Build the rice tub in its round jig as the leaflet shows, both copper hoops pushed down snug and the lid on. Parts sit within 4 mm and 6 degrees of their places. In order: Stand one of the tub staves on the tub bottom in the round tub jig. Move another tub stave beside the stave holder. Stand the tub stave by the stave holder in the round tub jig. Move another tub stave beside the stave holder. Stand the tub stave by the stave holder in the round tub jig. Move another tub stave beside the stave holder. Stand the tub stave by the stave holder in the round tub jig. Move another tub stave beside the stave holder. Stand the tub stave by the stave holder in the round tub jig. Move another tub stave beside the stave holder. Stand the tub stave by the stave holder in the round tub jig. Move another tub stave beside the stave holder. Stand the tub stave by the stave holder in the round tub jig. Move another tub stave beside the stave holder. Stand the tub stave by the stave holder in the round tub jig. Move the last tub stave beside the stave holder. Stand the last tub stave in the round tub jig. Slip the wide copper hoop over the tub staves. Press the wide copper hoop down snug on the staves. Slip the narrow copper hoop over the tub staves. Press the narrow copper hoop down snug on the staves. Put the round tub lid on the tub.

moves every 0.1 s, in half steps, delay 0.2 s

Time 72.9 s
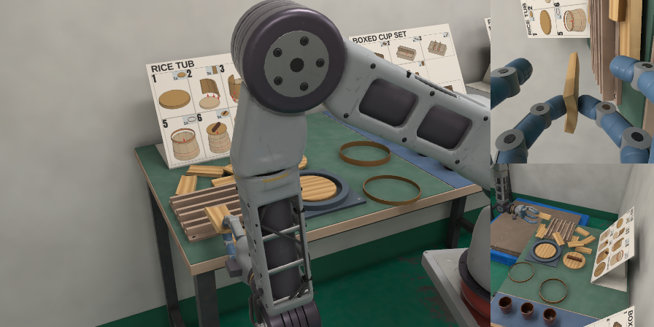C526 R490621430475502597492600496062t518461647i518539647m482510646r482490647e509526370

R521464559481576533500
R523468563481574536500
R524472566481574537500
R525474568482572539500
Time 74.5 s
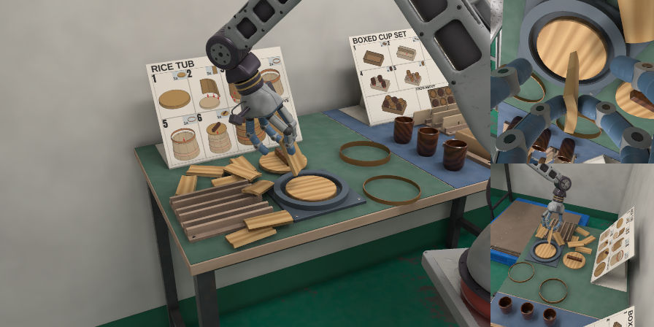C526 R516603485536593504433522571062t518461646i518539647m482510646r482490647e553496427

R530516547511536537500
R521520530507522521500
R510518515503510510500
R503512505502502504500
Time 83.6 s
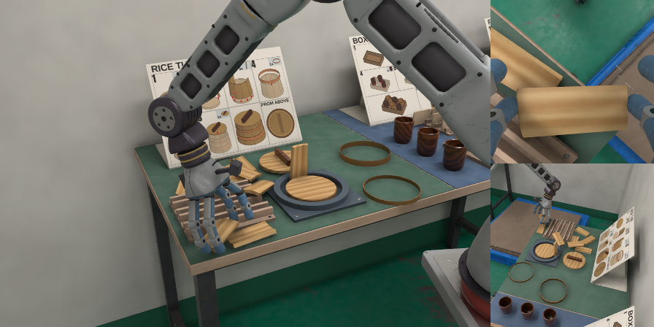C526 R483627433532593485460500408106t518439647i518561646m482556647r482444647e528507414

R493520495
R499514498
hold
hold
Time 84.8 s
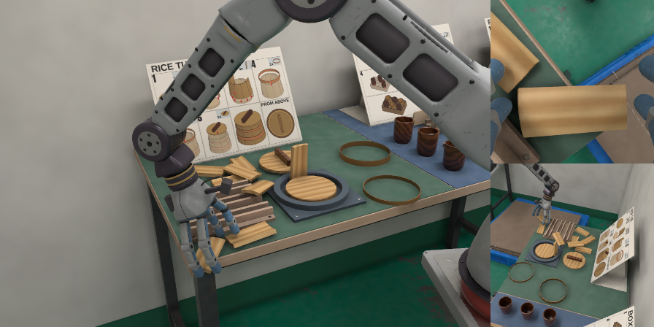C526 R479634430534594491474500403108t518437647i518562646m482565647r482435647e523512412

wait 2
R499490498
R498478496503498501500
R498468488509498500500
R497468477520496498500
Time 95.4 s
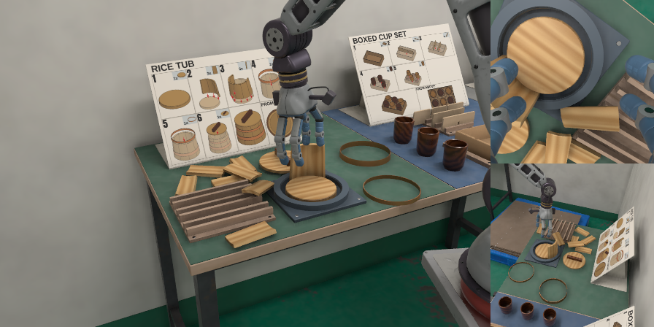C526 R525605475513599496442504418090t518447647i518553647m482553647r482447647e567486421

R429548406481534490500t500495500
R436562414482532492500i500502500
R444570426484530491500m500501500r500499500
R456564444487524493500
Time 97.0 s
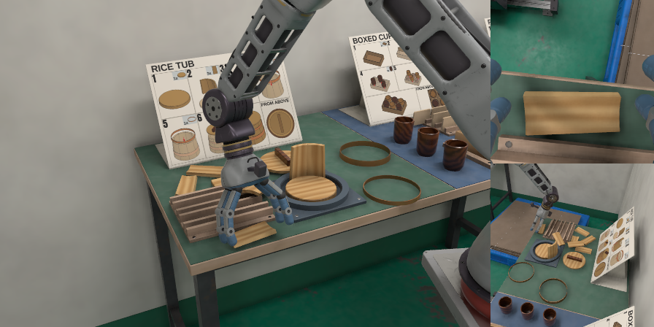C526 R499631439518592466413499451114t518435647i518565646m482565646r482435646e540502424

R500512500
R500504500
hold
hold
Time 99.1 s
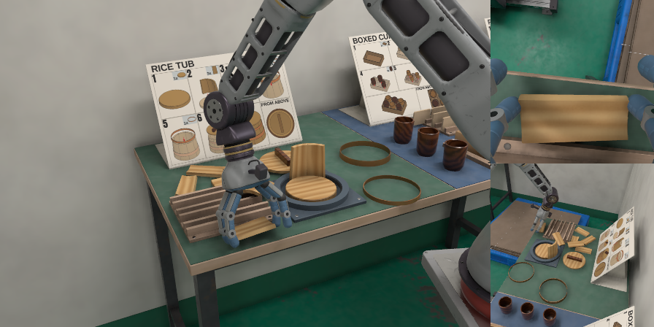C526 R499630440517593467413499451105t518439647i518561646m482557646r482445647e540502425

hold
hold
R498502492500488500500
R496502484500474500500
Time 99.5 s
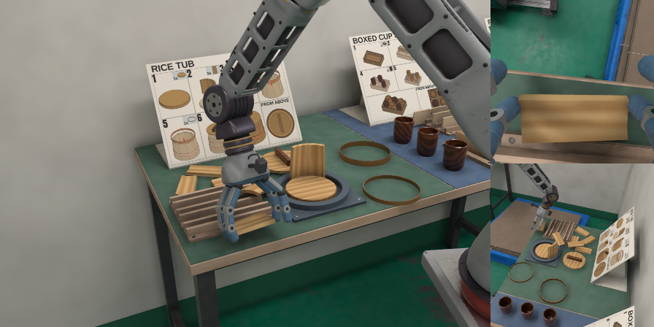C526 R499628440517593467413499451105t518439647i518561646m482557646r482445647e541501424

R494502480503454501500
R494504485504438503500
R495508487504432503500
R497512490503436501500
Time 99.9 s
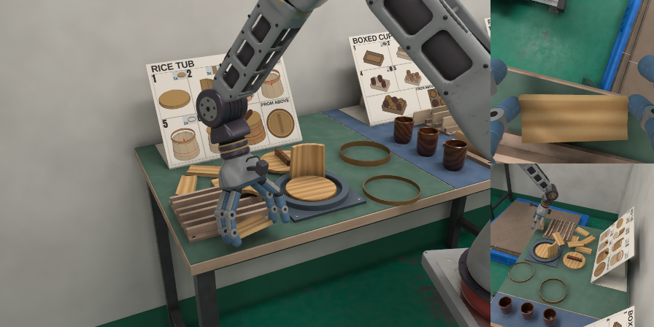C526 R499628437523593471424499435105t518439647i518561646m482557646r482445647e539501421

R497518490503454501500
R498522492502474499500
R500520496502488499500
R499514498
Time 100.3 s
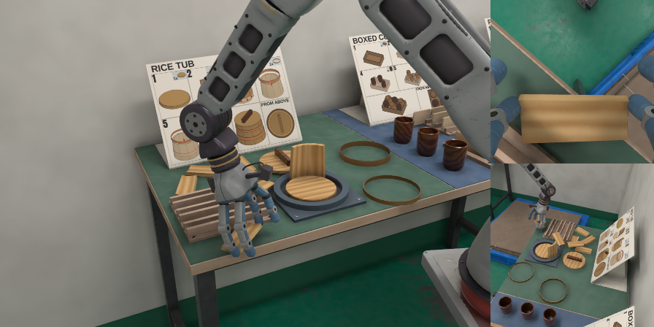C526 R498631435532594486460500409105t518439647i518561646m482557646r482445647e535502416

R500506500
hold
hold
Rt500498500i500501500m500506500r500494500
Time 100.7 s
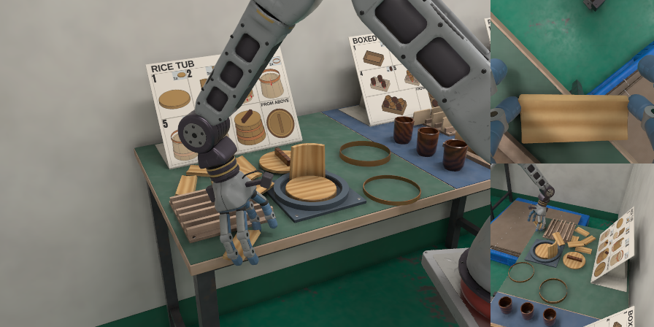C526 R498634435533594488465501406105t518439647i518561646m482557646r482445647e533504415

Rm500508500r500491500
Rm500509499r500490499
Ri500501500m500506499r500493499
R500502500m500501500r500500499
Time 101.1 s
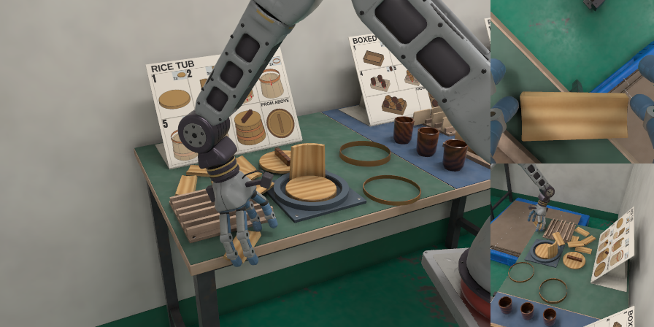C526 R498634435533594488464501407108t518438647i518562646m482562646r482440647e533504416

Rm500498501r500503500
Rm500497501
hold
hold
R499488498r500498500
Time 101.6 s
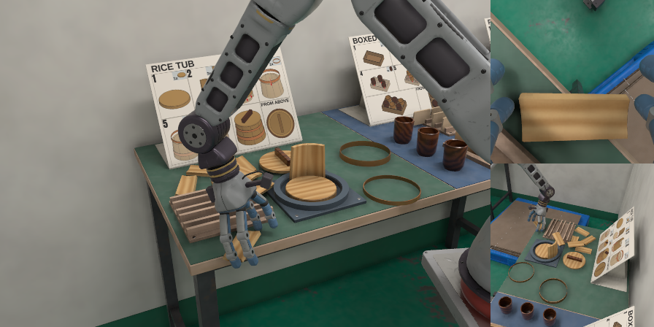C526 R498634435533594488464501407109t518437647i518562646m482563647r482439646e533504416

R498478496
R494470489508498498500
R490468481519496497500
R486474469536492492500
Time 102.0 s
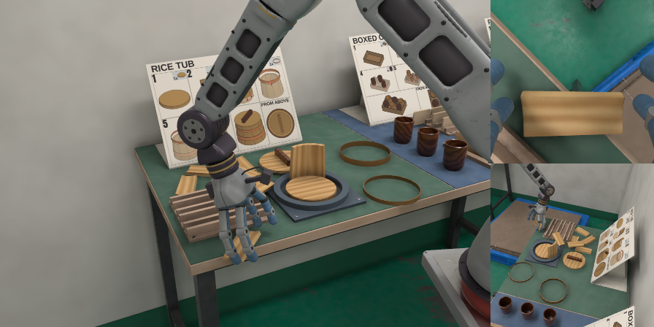C526 R498631434533594489464501407109t518437647i518562646m482563647r482437647e534503415

R484486461554488487500
R483498459566484483500
R485508463572484482500
R485518465576482482500
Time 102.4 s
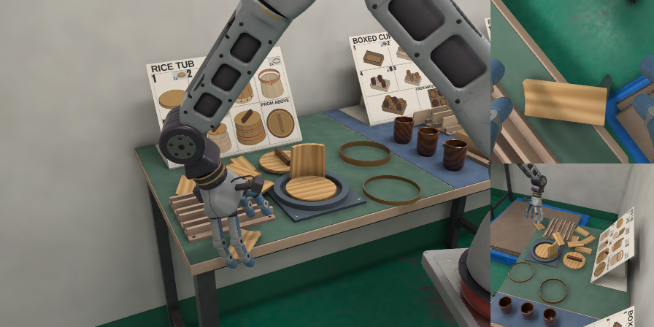C526 R495626428539590521472533410109t518437647i518562646m482563647r482437646e532500403

R487522468576482482500
R489526472576482482500
R488530474576482482500
R490536478572484482500
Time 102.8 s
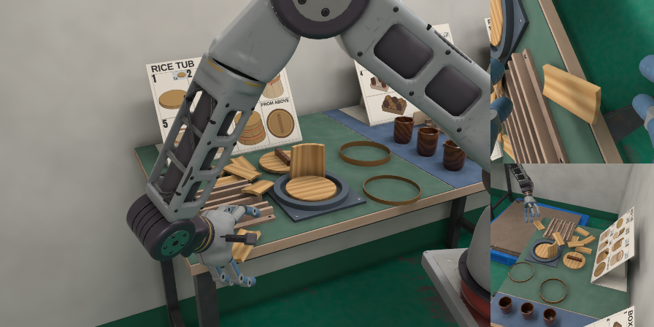C526 R492629422544558568490579439109t518437647i518562646m482563647r482437646e518512383

R494538480567486484500
R497536486551488489500
R497530490534492491500
R500516496518496495500
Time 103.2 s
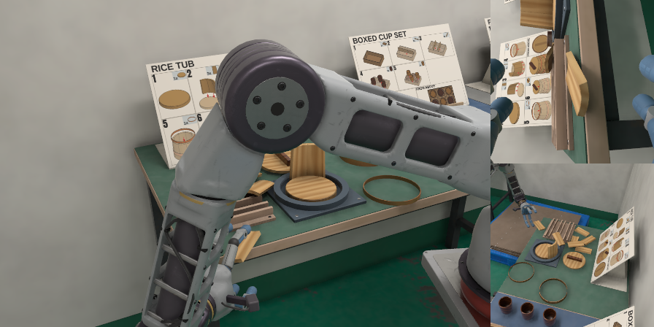C526 R490635418539511591505599486109t518437647i518562646m482563647r482437646e503539368

hold
hold
R501502502
hold
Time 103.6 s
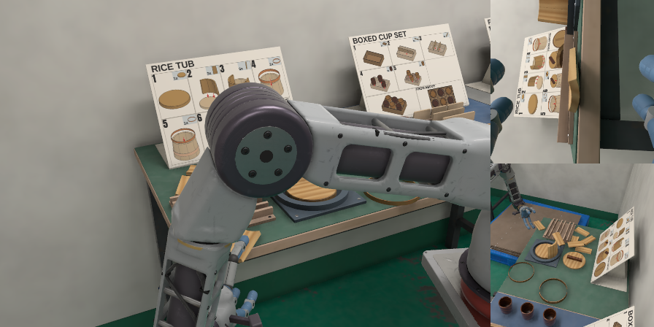C526 R489638417537500593508600497109t518437647i518562646m482563647r482437646e499550365

hold
R501500506t500503500i500496500m500497500r500504500
R503500514499502498500t500507500i500493500m500493500r500507500
R507502521t500510500i500490500m500490500r500510500
R509502525499500498500t500510500i500489500m500489500r500511500
R509502525499500498500i500488500m500489500r500512500
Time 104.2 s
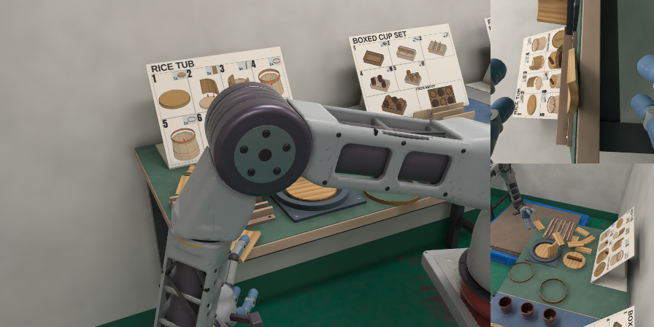C526 R490638419537500593509600497103t518440647i518559646m482560647r482440646e499550366

R510500522t500505500i500488500m500488500r500512500
R507500517t500504500i500488500m500488500r500512500
R505500513t500506500i500495500m500495500r500505500
Rt500507500i500495500m500495500r500505500
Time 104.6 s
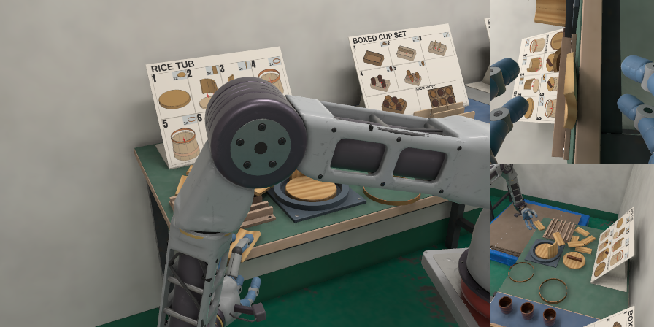C526 R492638424537500593510599496080t518450647i518546646m482547647r482453646e499550370

Rt500508500i500498500
Rt500501499i500492499m500492499r500508499
Rt500513498i500476495m500475495r500525495
Rt500501500i500502500m500491500r500509500
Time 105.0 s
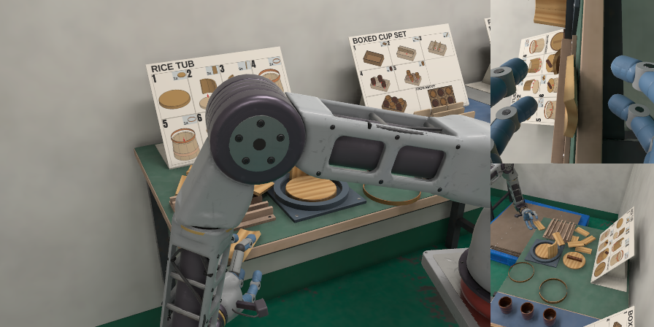C526 R492638425537500593510599496065t518458647i518539646m482540647r482460646e499549371

Rm500492503r500508503
Rm500491502r500509502
Rt500498500m500488500r500512500
Rm500485497r500515497
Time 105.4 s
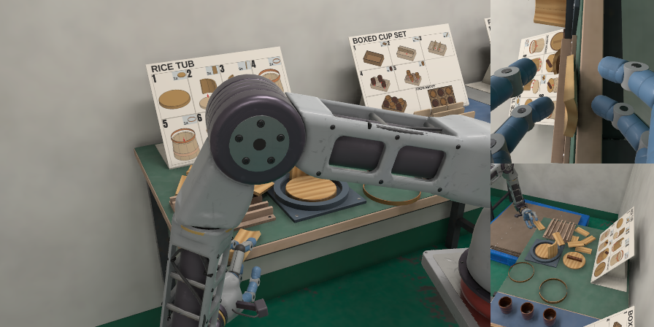C526 R492638425537500593510599496054t518462647i518533646m482526646r482474646e499549371

Rm500485497r500514497
Rm500487497r500513497
Rm500489497r500511497
Rm500485494r500515495
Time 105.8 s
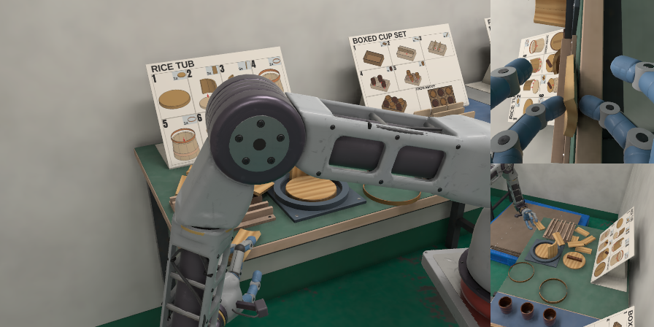C526 R492638425537500593510599496062t518461647i518539646m482511645r482489645e499549371

hold
hold
R500488500
R503474501498502501500
R507456508495506507500
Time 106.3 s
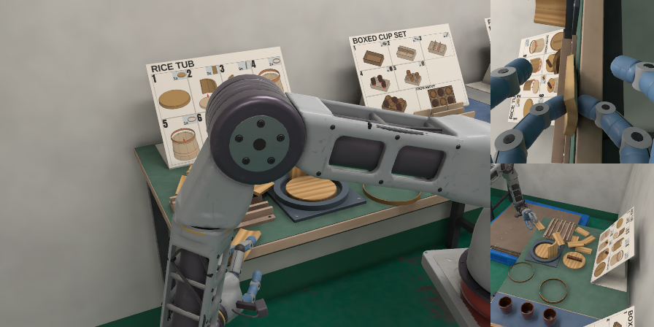C526 R492638425537500593510599496062t518461647i518539646m482510646r482490646e499549371

R508440519491510516500
R513428536483522532500
R519426551475532546500
R523430563469538556500
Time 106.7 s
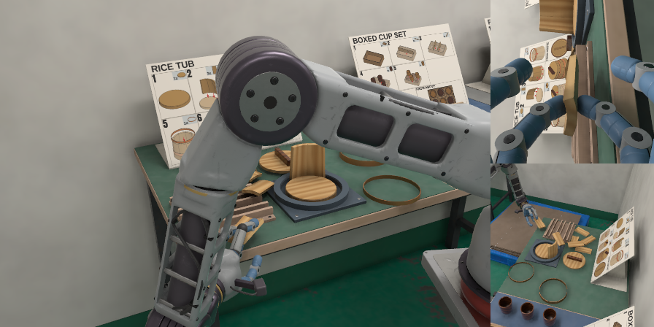C526 R494628428542508590500600491063t518461647i518539646m482510646r482490647e502539374

R525438571467542561500
R528446578468544563500
R531454583467542561500
R535462586465542562500
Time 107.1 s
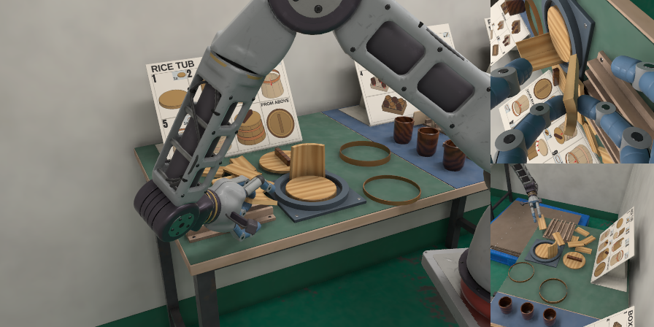C526 R499615442554548569455586475063t518461647i518539646m482510646r482490647e519512390

R536468587466542564500
R537474589466542564500
R539482588465542562500
R539488590467542561500
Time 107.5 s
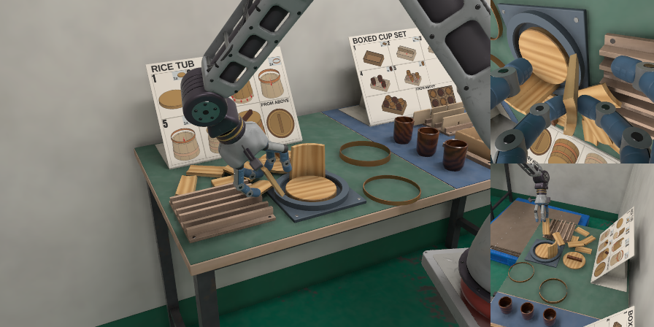C526 R506608460539585536415548479063t518461647i518539646m482510646r482490647e543493406

R539492588470542557500
R535498581478542548500
R526504570485542535500
R517510548492536518500
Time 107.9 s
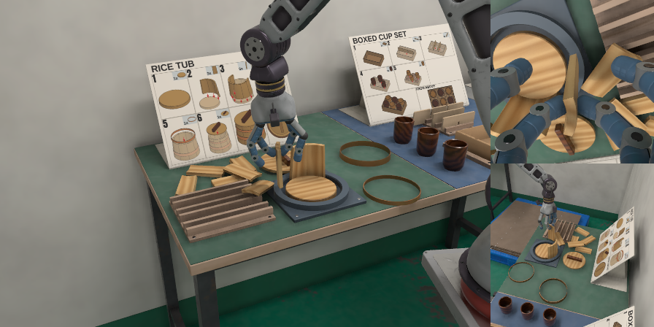C526 R514606478504600507400504503063t518461647i518539646m482510646r482490647e562487419

R511512528497528506500
R504508512499516503500
hold
hold
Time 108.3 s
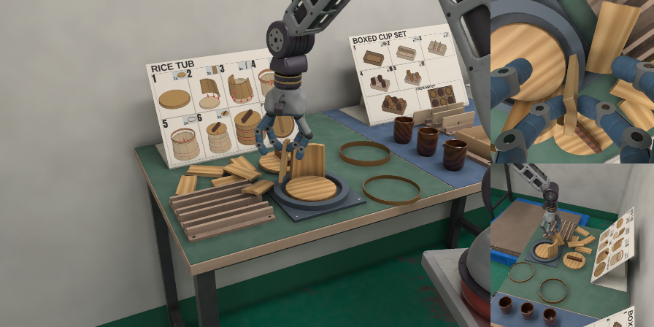C526 R517608487492600502404492527063t518461647i518539646m482510646r482490647e567488426

R501502502501504497500
R501506506500510496500
R502512508497514495500
R502514508497516495500
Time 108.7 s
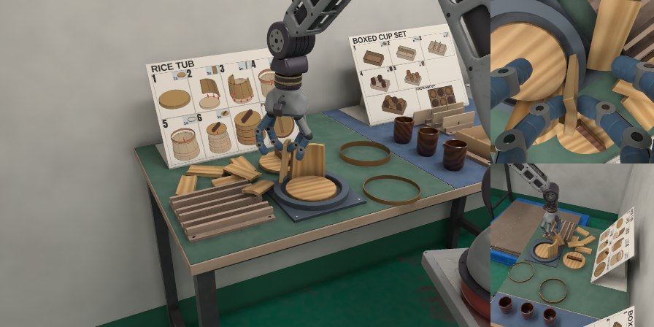C526 R517608488493600502405493530063t518461647i518539646m482510646r482490647e567489427

R502514508498514496500
R501512506499510498500
R501510506500508500500
R500512504500508500500
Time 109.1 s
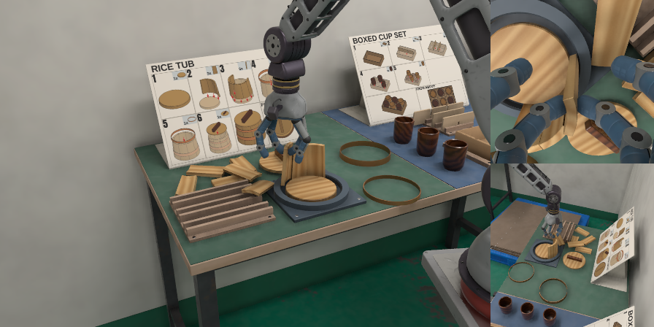C526 R518611489496600501409496540063t518461647i518539646m482510646r482490647e565491429

R501514502500506500500
R500514500
R500510500
R500508500
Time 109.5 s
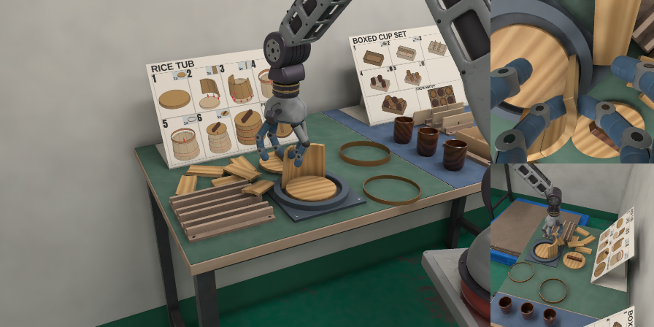C526 R518614490496600501411496545063t518461647i518539646m482510646r482490647e564492431

hold
R500504500
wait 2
Rm500506500r500497500
Rm500509500r500496500
Rm500510499r500495500
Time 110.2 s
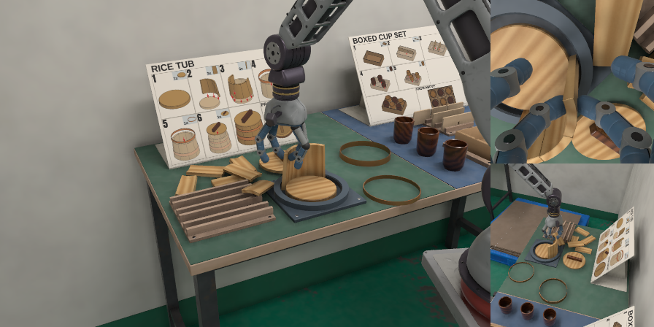C526 R518615490497600501411496545063t518461647i518539646m482510646r482490647e564492431

Rm500507500
R500500500m500499500r500499500
Rm500495501r500501500
Rm500494501r500502500
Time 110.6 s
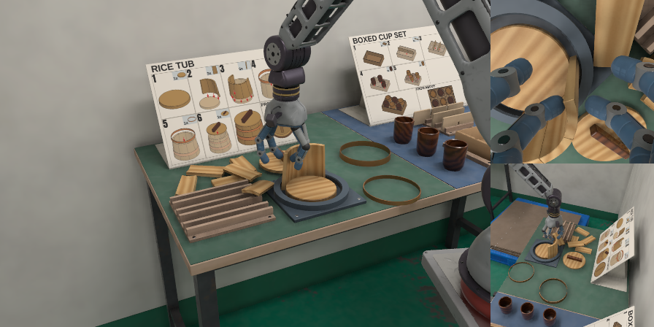C526 R518615490497600501411496544063t518461647i518539646m482519646r482485647e563493432

hold
hold
hold
R500488500t500505500i500495500m500521500r500479500
R497474504t500502500i500498500m500524500r500475500
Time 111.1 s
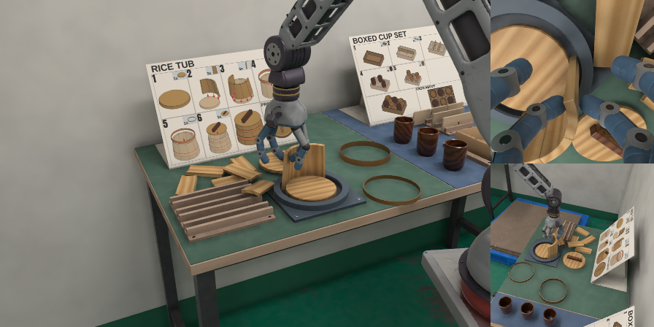C526 R518615490496600501411496544063t518461647i518539646m482514647r482487647e563493432

R486454512496504502500t500497500i500502500m500525500r500474500
R474442523491508505500t500492500i500508500m500518499r500482499
R452442542486512508500t500489500i500511500m500514499r500486499
R435458556479518511500t500489500i500512500m500513500r500487500
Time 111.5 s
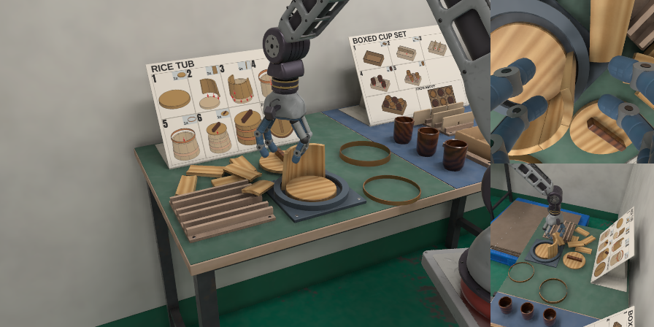C526 R516610491496600500411496546059t518462647i518537646m482534647r482466647e564491430

R426498565476520515500t500489500i500512500m500513500r500487500
R426538565475522516500t500489500i500512500m500512500r500488500
R435576556475522516500t500489500i500512500m500512500r500488500
R451592544476520515500t500489500i500511500m500511500r500489500
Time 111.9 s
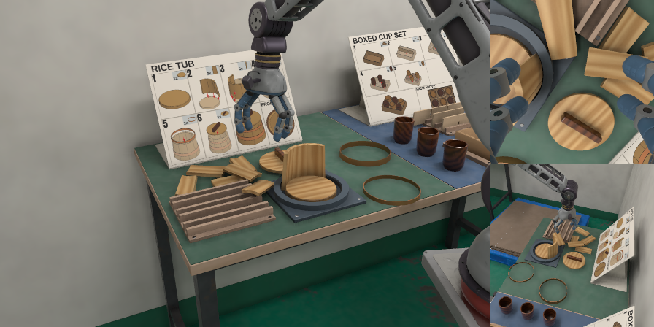C526 R504602502487598488417496556085t518449647i518550647m482550647r482449647e560499440

R469586531482516512500
R482566517489510508500
R492536507497506506500t500499500
R496514502
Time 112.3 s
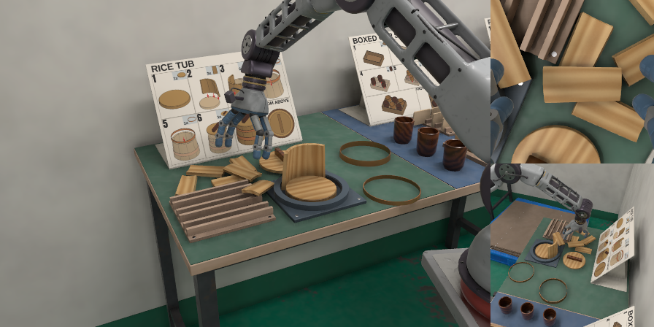C526 R492618511476593473426500568112t518436647i518564647m482564647r482436647e553518457

hold
hold
R501510502
R499522503501498497500
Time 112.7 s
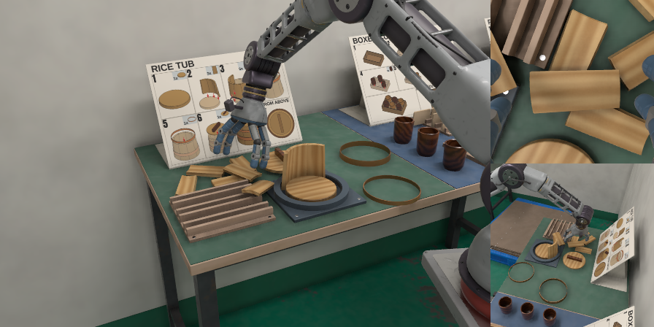C526 R491623512472592472428499570114t518435647i518565647m482565647r482435647e552521459

R499532503
R496534502501500497500
R499530503
R498522501
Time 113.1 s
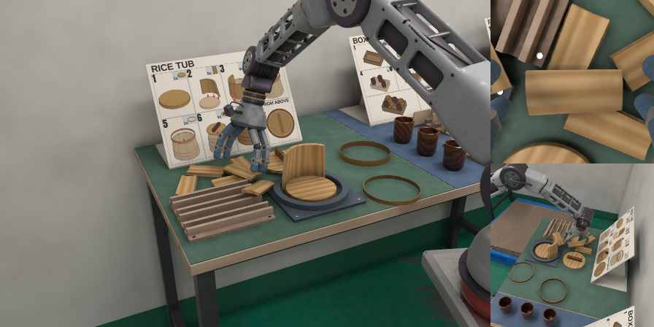C526 R491627512474592473428500569114t518435647i518565647m482565647r482435647e551524460

R500510500
R500502500
hold
hold
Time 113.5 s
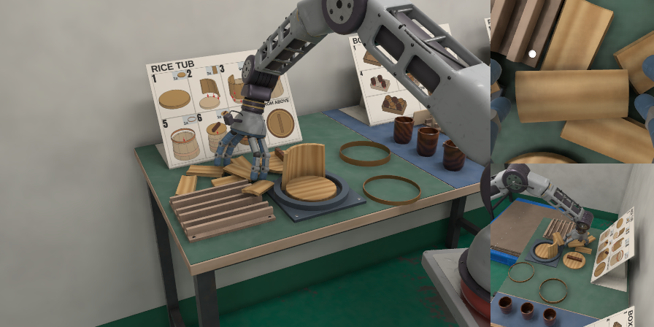C526 R490632513474593473428500569114t518435647i518565647m482565647r482435647e550526461

Rt500505500i500496500m500489501r500511501
hold
Rt500504500m500489501r500511501
Rm500491500r500509500
Rm500490500r500511500
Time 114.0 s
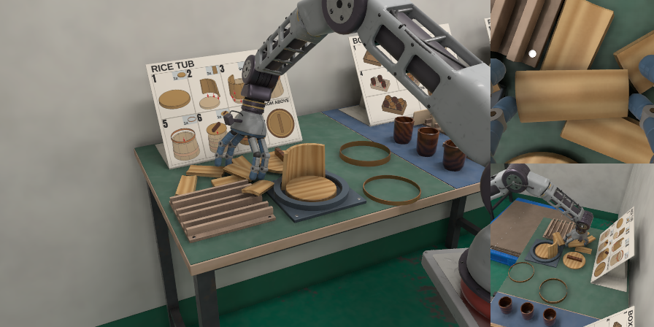C526 R491632513474593473428500569106t518439647i518561647m482557648r482443647e550526461

Rm500490500
Rm500490500
hold
hold
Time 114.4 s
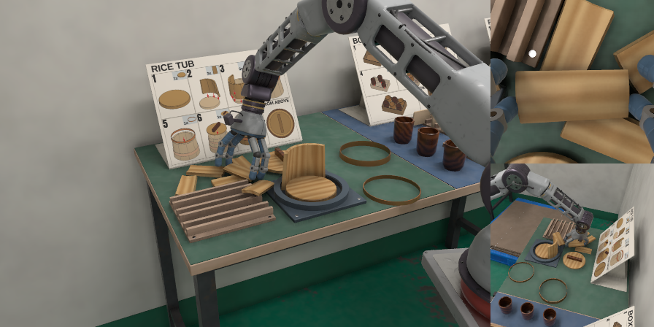C526 R491632513474593473428500569105t518440647i518561647m482556647r482444647e550526461

R500494500
R500486500
R500478500
R500476500
R500478500
R500484500
